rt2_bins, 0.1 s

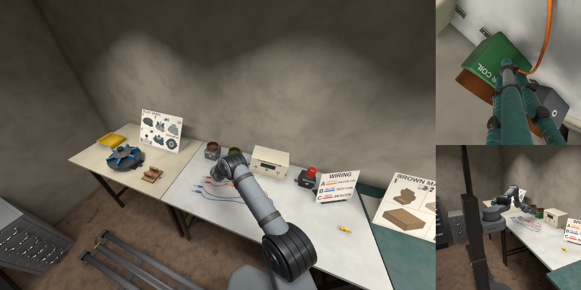R 727 383 59, 82 0 -57, -57 0 -82, 24. Base. Camera 19 200 843, 71 29 -64, 37 -93 0

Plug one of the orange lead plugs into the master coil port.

0 127 128 129 128 128 128 202 128 128 128
